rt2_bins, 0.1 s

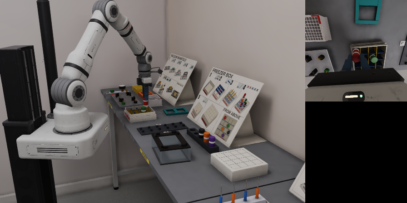R 308 469 943, 0 0 -100, 41 -91 0, 24. Base. Camera 554 -1178 1410, -12 95 -28, 99 12 -3

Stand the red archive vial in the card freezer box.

0 128 128 126 128 128 128 210 128 128 128
